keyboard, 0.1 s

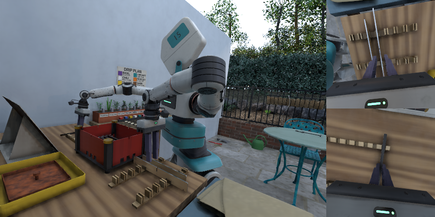R -559 360 1078, -9 99 -10, -76 0 65, 10. L -25 309 651, 8 99 -7, -65 0 -76, 28. Base. Camera 387, 1 14 99, 100 -7 0

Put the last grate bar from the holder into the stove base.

R> d2 r8 s1 x10
